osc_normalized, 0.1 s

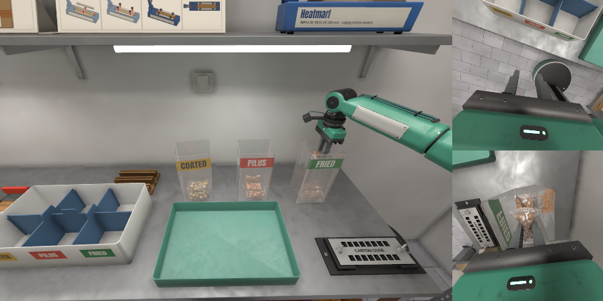R 660 -470 1031, 0 0 -100, 99 -10 0, 19. L 329 470 1126, 15 0 -99, 2 -100 0, 36. Base. Head -9 34. Camera 142 -13 1442, 81 -12 -57, -15 -99 0

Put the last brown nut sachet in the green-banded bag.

[0.001, 0.002, -0.046, 0.000, 0.000, 0.000, 0.65, 0.000, 0.000, 0.000, 0.000, 0.000, 0.000, 0.35, 0.000, 0.000, 0.000, 0.000, 0.000]
